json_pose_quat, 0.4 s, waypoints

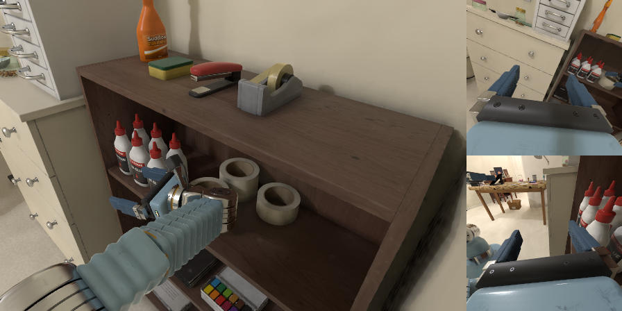R 364 -308 853, 50 86 -13, 87 -48 11, 94. L 318 259 933, 88 -47 -7, -46 -88 10, 94. Camera -148 -485 1271, 83 -8 -55, -8 -100 3
{"right": {"position": [0.364, -0.308, 0.853], "rotation": [0.296, -0.629, -0.413, -0.588], "gripper": 0.094}, "left": {"position": [0.318, 0.259, 0.933], "rotation": [0.199, 0.718, -0.138, 0.652], "gripper": 0.094}}

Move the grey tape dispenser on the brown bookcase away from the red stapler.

{"right": {"rotation": [0.296, -0.630, -0.414, -0.587]}, "left": {"position": [0.317, 0.259, 0.961]}}
